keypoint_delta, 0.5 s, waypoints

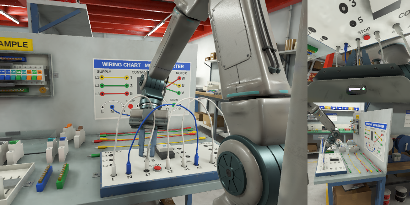R -16 211 490, -5 83 -55, 100 0 -10, 19. Base. Camera 292, 0 14 99, 100 -2 0

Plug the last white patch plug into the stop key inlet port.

R500499500516500498483500502 B500500500
